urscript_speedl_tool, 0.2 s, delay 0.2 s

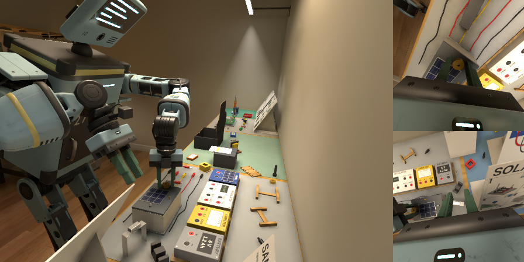R -139 262 482, 52 83 -19, -27 -5 -96, 27. L -90 407 705, 0 100 -1, 99 0 12, 34. Base. Camera 505, 1 29 96, 100 -5 0

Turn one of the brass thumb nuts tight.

speedl(in_tool([0.000, 0.000, 0.000, 0.00, 0.00, 0.00]), a=5) # right
rq_move(193) # right
speedl(in_tool([-0.002, -0.001, -0.002, -0.02, -0.01, -2.06]), a=5) # left
rq_move(175) # left
set_base([0.000, 0.000, 0.00])
